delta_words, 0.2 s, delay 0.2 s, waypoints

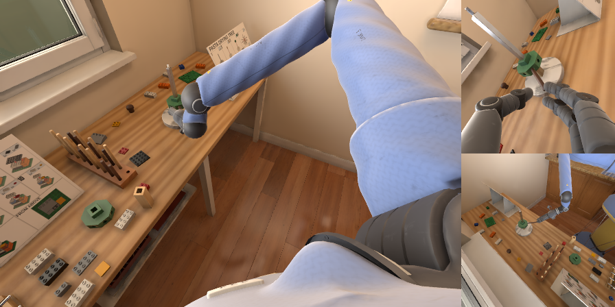R -207 564 682, -35 51 78, 77 63 -7, 18, tips 0 -21 177, 15 20 178, -15 19 178. Base. Camera 687, 0 76 65, 100 0 0

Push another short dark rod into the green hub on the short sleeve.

R left 30 up 40 near 60 tipnear 18 cw 3 tipleft 12 open 1t500499500i500500500m500499499 B500500500
